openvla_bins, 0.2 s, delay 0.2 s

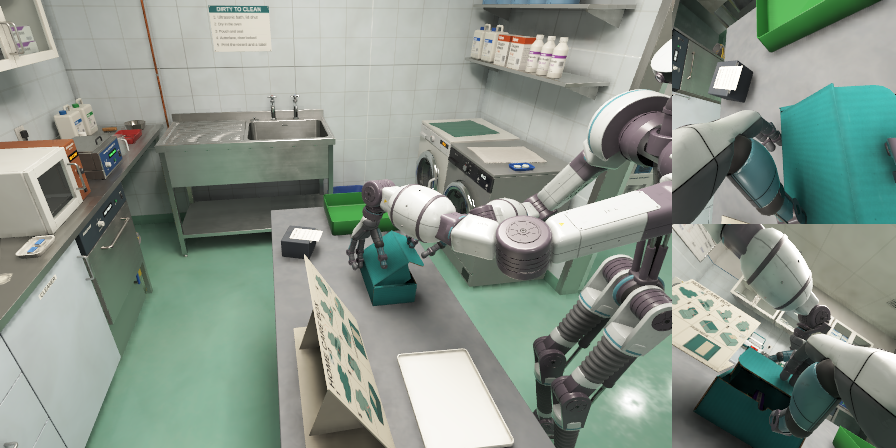R 284 82 1304, -69 69 22, -69 -54 -48, 52, tips 21 22 153, 30 94 155, 6 94 154. L 115 132 1279, 16 99 0, 60 -10 -80, 105, tips 22 4 154, 30 -122 155, 6 -121 154. Base. Camera 843, 1 -87 -50

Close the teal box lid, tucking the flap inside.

121 133 130 128 128 128 113 128 128 128 128 128 128 128 128 128 128 128 128 128 127 128 225 128 129 128 128 128 128 128 128 128 128 128 128
